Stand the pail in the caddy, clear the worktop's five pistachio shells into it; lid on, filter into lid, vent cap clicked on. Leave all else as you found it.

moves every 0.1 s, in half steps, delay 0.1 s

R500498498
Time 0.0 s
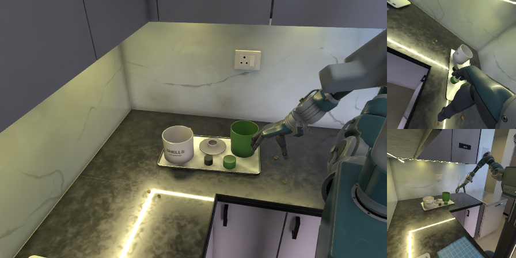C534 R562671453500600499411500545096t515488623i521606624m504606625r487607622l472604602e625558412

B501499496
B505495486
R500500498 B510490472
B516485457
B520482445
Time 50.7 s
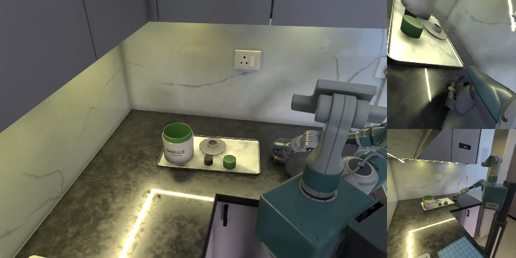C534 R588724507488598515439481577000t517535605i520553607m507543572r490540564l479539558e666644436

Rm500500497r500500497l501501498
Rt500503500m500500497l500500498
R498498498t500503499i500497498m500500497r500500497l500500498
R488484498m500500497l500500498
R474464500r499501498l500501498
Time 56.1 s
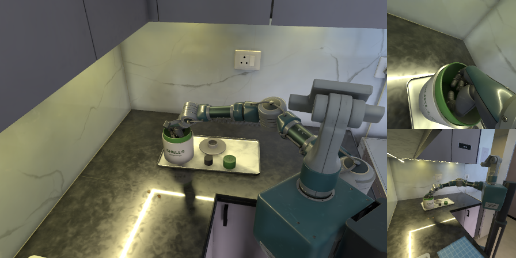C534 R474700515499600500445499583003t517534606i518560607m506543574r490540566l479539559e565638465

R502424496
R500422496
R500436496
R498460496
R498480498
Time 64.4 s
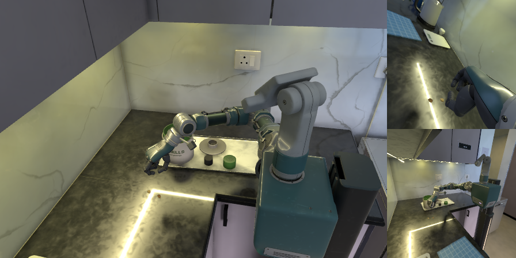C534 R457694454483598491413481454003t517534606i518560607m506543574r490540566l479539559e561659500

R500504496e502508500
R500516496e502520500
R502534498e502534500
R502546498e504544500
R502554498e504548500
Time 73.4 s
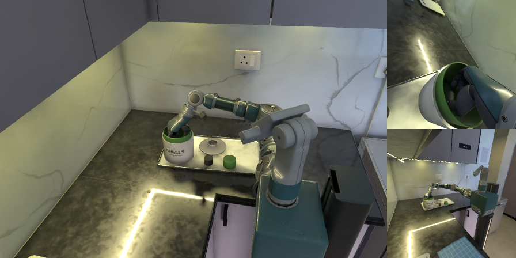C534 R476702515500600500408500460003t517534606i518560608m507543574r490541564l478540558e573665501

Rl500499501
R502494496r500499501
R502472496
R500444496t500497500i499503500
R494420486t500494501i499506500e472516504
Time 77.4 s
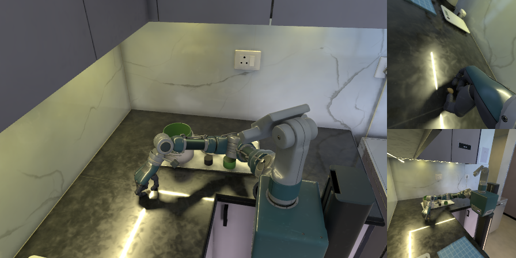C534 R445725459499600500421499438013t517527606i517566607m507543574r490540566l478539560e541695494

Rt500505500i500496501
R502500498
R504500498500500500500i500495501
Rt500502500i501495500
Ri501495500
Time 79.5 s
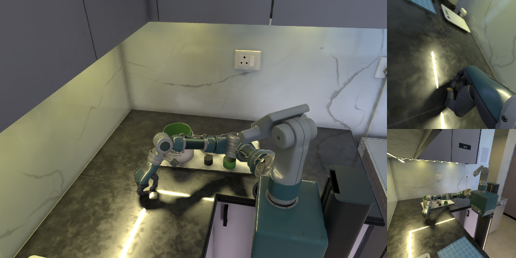C534 R446724459501600500421501439001t518534606i519557608m507544565r490541558l478541553e540695494

R504480504
R506472508
R514452522500502500500
R524432538
R532420552500502500500
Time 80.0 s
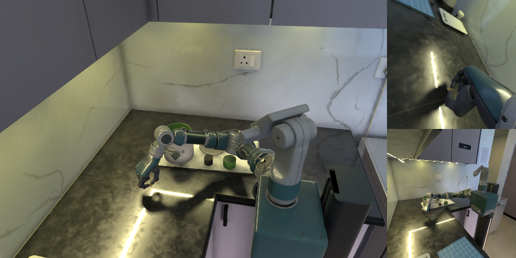C534 R447718462501600500421501439002t518534606i519557608m507545564r490542558l478541552e541692495

R534420556500502500500
R534420558500504500500
R534422560500504500500
R538424564500504500500
R540428566
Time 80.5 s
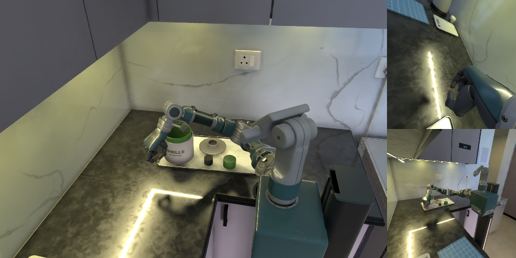C534 R457695479500600500419500441002t518534606i519557608m507545564r490542557l478541552e547682499

R542436570502504500500
R544446576
R546464582500502500500
R548482586500502500500e536472506
R548512582e546476504
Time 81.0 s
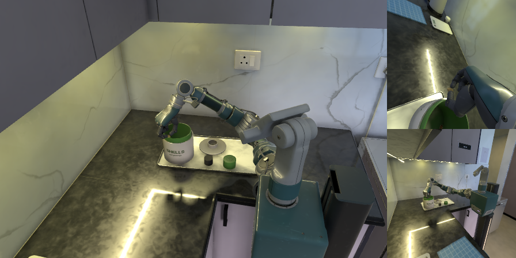C534 R468682500500600500418500443002t518534606i519557608m507545564r490542557l478541552e554675501

R544538572502504500500
R530568550
R516582528
R506574508
R502554500t500503499i500497499r500501500
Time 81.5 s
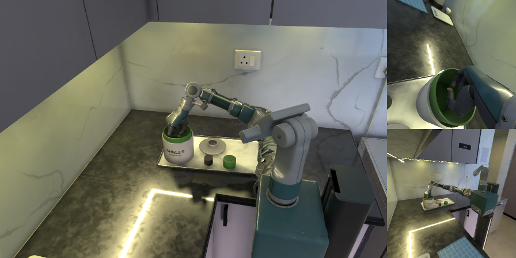C534 R476697515500600500417500445002t518534606i519557608m507545564r490542557l478541552e566670502

R502528496t500501500i500499500r500501500
Rt500499500i500501500r500499500
Rt500498500i500502500r500499500
hold
Rt500500499i499503500m500499504r500500502l501498502
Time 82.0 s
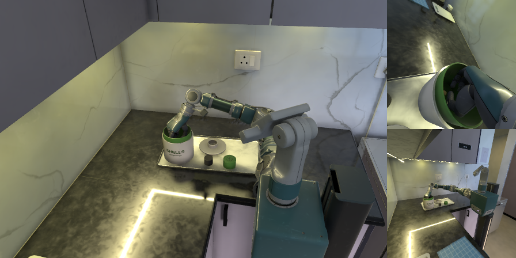C534 R476702514500600500417500445004t518533607i519558608m507545564r490541558l478541552e569669501

R502498498t500501500m500500506r500498503l500499503
Rm500500506r500499506l500500504
Rm500500506l500500503
Rl500500503
Rr500500502
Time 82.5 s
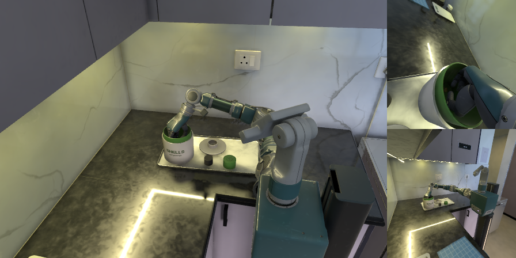C534 R476702515500600500417500445004t518533607i518560608m507544572r490540563l478540557e569669501

R502494498r500500502
R502472498l501500501
R502446500t500497500i500503500
R504422510t499494500i499506500r500500501l501499501
R506414526500502500500
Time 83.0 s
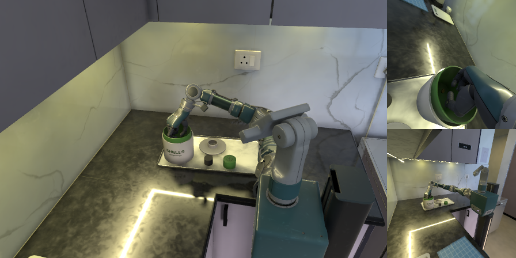C534 R476695515500600501417500445006t518532606i518562608m507544574r490540566l479540559e568669502

R512428556502506502500t500497500
R518456580506510502500
R524488594508514502500
R524514594510516502500
R522536592512518504500
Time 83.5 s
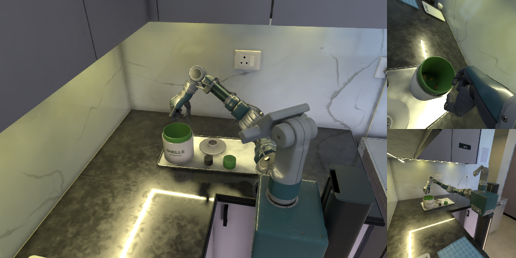C534 R480683534498600504412500452012t517528606i517566608m507544574r490540566l479539559e558671502

R520550588512518504500
R520560582512518504500
R518566576512518504500
R518572574512518504500
R518574572510516504500
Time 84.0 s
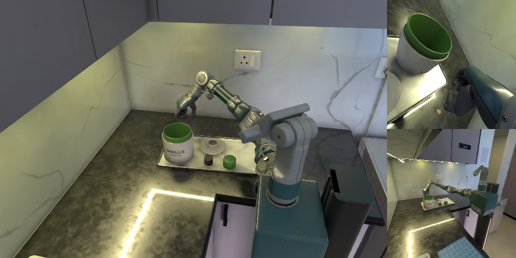C534 R485698557496599514406501467012t517528606i517566608m507544574r490540566l479539559e558672502

R516576566508514504500
R514574558508512504500
R510566538
R508552520
R504528506
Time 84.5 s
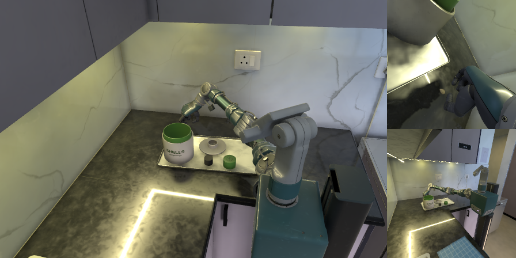C534 R488716572495598519403500476012t517528606i517566608m507544574r490540566l479539559e552676501

hold
hold
R504496494
hold
hold
hold
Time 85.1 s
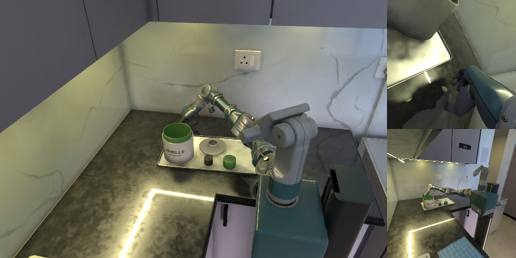C534 R488719574495598519403500476012t517528606i517566608m507544574r490540566l479539559e550677501

hold
hold
R504496494
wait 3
R500506490502500500500
R500514488502498500500
R500520488
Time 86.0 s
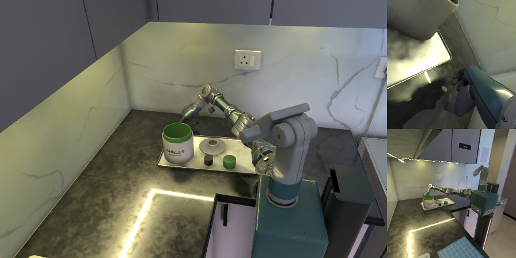C534 R488720573495598520403500476012t517528606i517566608m507544574r490540566l479539559e551677501

R500520490500496500500
R500518492
R502514494
R502508494
R504504494
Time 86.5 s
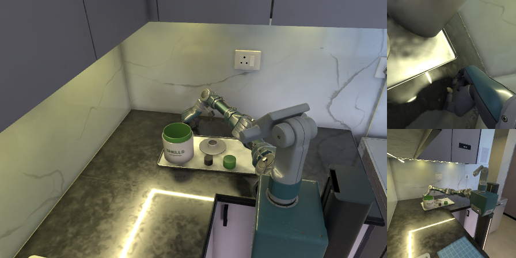C534 R487725572495598520403500474012t517528606i517566608m507544574r490540566l479539559e551679500

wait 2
R504500494
Rt500503500i500498501
R504500494502498500500t500505500i500496501
hold
Ri501495500
Ri501495500
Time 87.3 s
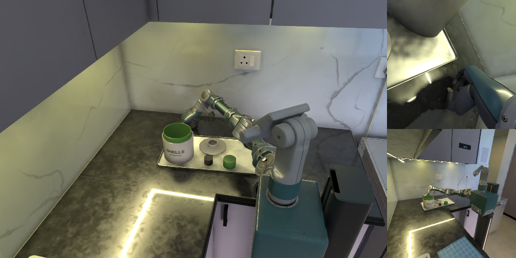C534 R487725572494598521404500473007t517532607i518564608m507544574r490540566l479539559e551679500

Rt500501500i501495500
Rt500502500i500496501
Rt500503500i500496501
Rt500503500i500496501
Rt500503500i501495500
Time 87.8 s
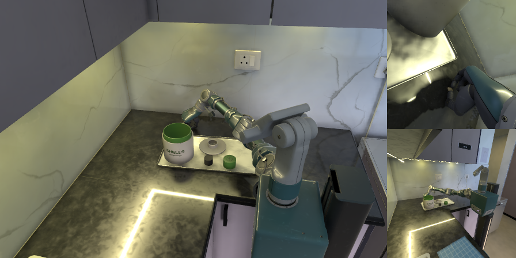C534 R487725572494598521404500473001t517534607i518558608m507544574r490540566l479539559e551679500

Rt500500499i500498499
Rt501502497i501496497m500500498r500501498l500500498
Rm500500497r500500497
Rt501505498l501500497
R504500494m500500497r500500497
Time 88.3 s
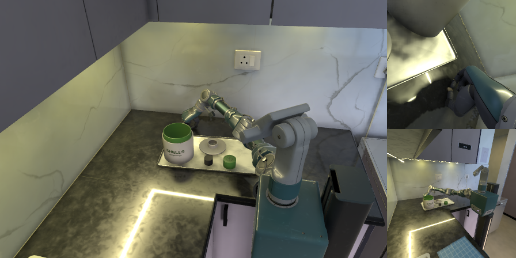C534 R487725572494598521404500473001t518534606i519557607m507544572r490540565l479539558e551679500

Rm500500497r500500497l501501498
Rt500504498m500500497r500500497l500500498
Rm500500497r500500497l500500498
R504496494
R504494492m500500497r500501498l500501498
R502488492e504492500
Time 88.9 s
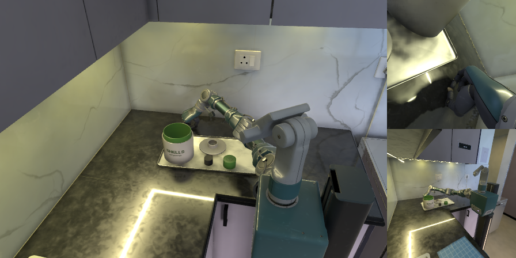C534 R488725572495598521404500473001t518534606i519557607m507544567r490540560l479540554e551680500

R502484490
R500476488m500501499r500501499
R500470482498502500500
R496446464494502500500
R492424444492500498500r500501499
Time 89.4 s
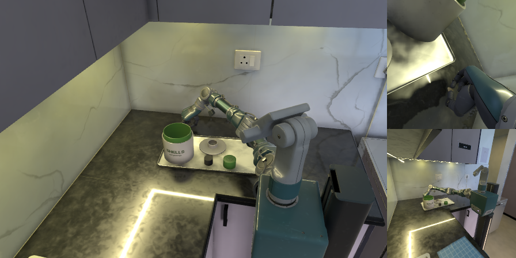C534 R487720571495598520404500474001t518534606i519557607m507545564r490541558l478541552e555678501

R490410432492500498500
R488410428492502498500
R486412424490502498500
R486416422488502498500
R484420418488502498500
